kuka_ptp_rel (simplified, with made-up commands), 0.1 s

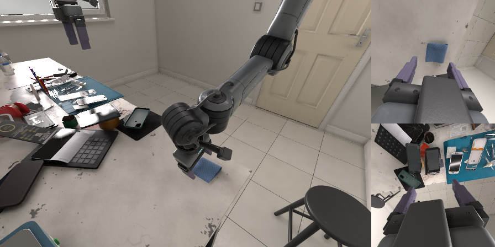R joints 106 71 -123 112 -72 -2 129, 398 -412 1076, 0 0 -100, 0 -100 0, 94. L joints 8 -6 1 73 -20 -107 -68, 382 174 832, -41 0 -91, -91 -1 41, 79. Torso joints 589. Base. Camera 683 355 1227, -63 -51 -59, -64 76 4

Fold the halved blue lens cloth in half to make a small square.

R: PTP_REL {A1 0.02, A2 -0.02, A3 0.01, A4 -0.05, A5 -0.02, A6 0.02, A7 -0.02}
L: PTP_REL {A1 -2.59, A2 0.11, A3 -0.65, A4 5.79, A5 -0.65, A6 0.62, A7 0.63}
L: GRIP(94.0)
